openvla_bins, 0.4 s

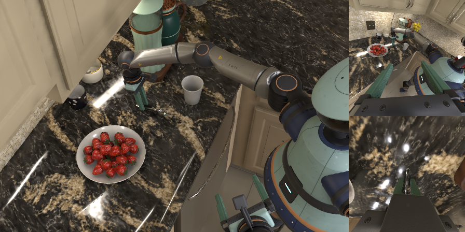R -119 -44 1790, 20 66 72, 41 -73 55, 19. L 140 165 1026, -9 -40 91, 87 -48 -12, 80. Camera 2330, -2 -61 -80

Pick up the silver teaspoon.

128 130 130 128 128 128 61 128 128 128 128 128 128 255
